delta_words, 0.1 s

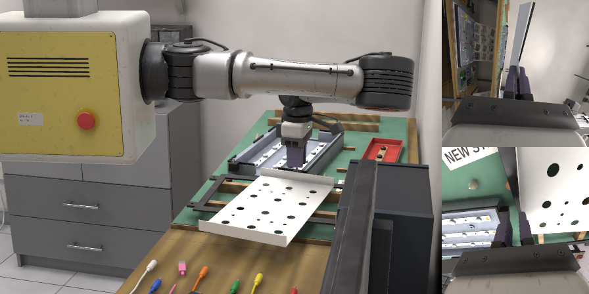R 173 493 1393, 0 100 1, -36 1 -93, 16. L -512 489 1799, 99 -2 14, -2 -100 0, 2. Base. Camera 586, -1 31 95, 100 2 0

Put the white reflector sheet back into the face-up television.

R left 1 near 11 cw 4 L up 1 tipright 1 close 2 B500500500
